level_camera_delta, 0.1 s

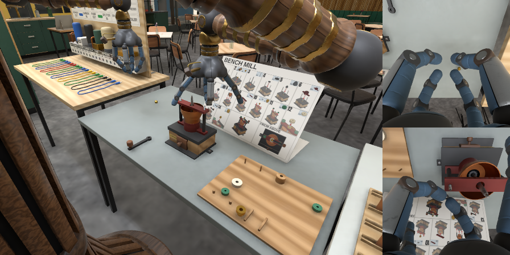R 62 343 749, 0 100 0, -6 0 100, 5, tips 0 -13 163, 127 0 171, 0 11 162, -127 0 171. L -293 294 1033, 0 100 0, -100 0 -5, 31, tips 0 25 179, 25 0 179, 0 -25 179, -25 0 178. Base. Camera 1343, 0 52 85, 100 0 0

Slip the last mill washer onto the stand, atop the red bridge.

R500500500500500500496t500502499i503500498m500498499r497500498 L500500500500500500499t500500499i500500500m500500500r500500500 B500500500
